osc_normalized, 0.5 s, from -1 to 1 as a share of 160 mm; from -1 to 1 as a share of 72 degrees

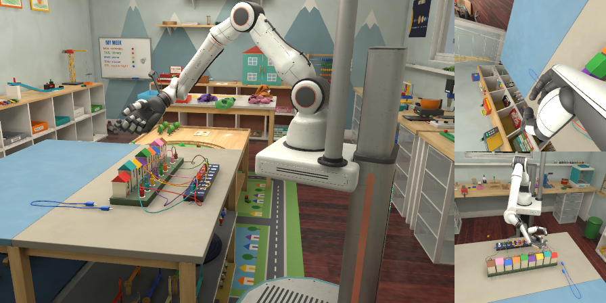R 699 233 1053, -7 100 0, 65 5 -76, 9, tips 24 45 154, 25 89 157, 8 61 106, -14 57 93, -30 55 84. Base. Camera -274 1303 1338, 43 -86 -28, -89 -45 2

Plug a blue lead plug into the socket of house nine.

[0.074, 0.306, -0.027, -0.148, -0.333, 0.261, 0.87, 0.000, 0.000, 0.000, 0.000, 0.000, 0.000, 0.000, 0.000, 0.000, 0.000, 0.000, 0.000, 0.000, 0.000, 0.000, 0.000, 0.000, 0.000]
